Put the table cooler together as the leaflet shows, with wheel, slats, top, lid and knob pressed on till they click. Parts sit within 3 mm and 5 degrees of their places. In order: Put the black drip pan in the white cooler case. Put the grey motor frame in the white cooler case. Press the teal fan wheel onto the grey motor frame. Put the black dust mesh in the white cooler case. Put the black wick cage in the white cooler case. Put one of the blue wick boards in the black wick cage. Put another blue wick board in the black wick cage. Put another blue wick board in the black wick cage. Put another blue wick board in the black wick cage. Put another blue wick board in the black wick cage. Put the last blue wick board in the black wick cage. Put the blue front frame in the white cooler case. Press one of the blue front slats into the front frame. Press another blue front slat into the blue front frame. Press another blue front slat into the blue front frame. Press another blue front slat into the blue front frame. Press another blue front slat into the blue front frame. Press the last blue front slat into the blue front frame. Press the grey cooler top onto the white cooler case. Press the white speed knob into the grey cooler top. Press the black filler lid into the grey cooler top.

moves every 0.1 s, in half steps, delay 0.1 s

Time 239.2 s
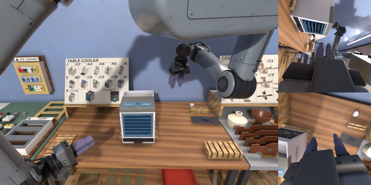C526 R556592467490597524594501535051e581554375 L450608370572493569494400496011e421528305

R589532554501496498500
R585536552500496500500
R585544552500494500500
R581550552501492498500e586498548
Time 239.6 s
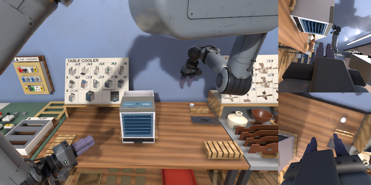C526 R575601478489597523592501539051e586554384 L450608370572493569494400496011e421528305

R574560548501490498500
R565570542500486500500
R552584534502480501500
R541592530502478501500
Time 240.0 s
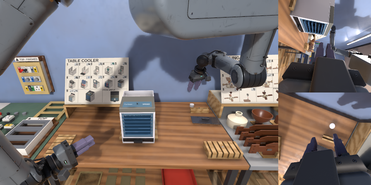C526 R589616488487597522587500549051e607551394 L451608370572493569494400496011e421527305

R530596523500480500500
R521590522501482498500
R509568515501488498500
R502544508
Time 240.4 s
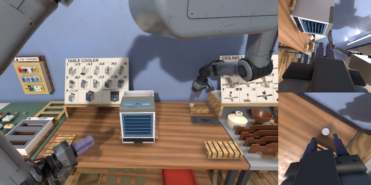C526 R594634493485597520580500560051e614547403 L451608370572493569494400496011e421528305

R498524503
hold
hold
hold
R491534506502500501500
